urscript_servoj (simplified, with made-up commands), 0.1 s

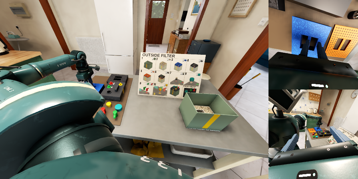R joints 58 29 -5 107 135 -88 136, 332 -126 423, -36 93 -7, 86 36 36, 110. L joints 92 117 -92 94 -91 89 -72, 196 649 75, 1 0 -100, -75 -66 0, 27. Torso joints 356. Base. Head 48 39. Camera 87 64 455, 52 58 -63, 74 -67 0
right: servoj([1.0191, 0.5041, -0.0959, 1.8661, 2.3554, -1.5436, 2.3824])
right: rq_move(0)
left: servoj([1.6073, 2.0459, -1.6127, 1.6439, -1.5808, 1.5567, -1.2494])
left: rq_move(193)
set_torso([0.356])
set_base([0.000, 0.000, 0.0000])
set_head([0.8360, 0.6810])

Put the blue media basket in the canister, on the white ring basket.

left: servoj([1.6042, 2.0464, -1.6199, 1.6391, -1.5844, 1.5459, -1.2548])
